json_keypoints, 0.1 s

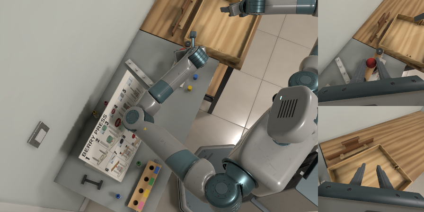R 584 -560 171, 59 -24 -77, -38 -92 0, 42. L 584 -208 188, 49 -35 -80, -58 -81 0, 36. Base. Camera 176 431 1434, 23 -27 -93, -75 -66 0
{"right": {"points": [512.8, -530.7, 263.7, 595.5, -531.3, 171.5, 571.9, -588.3, 171.3]}, "left": {"points": [525.5, -166.3, 284.0, 568.0, -231.1, 188.1, 600.8, -185.1, 188.2]}, "base": [0.0, 0.0, 0.000]}

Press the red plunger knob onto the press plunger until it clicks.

{"right": {"points": [511.9, -530.4, 264.4, 594.9, -531.1, 172.4, 571.2, -588.1, 172.2]}, "left": {"points": [524.6, -166.0, 293.2, 577.9, -216.2, 197.6, 589.5, -199.9, 197.6]}}
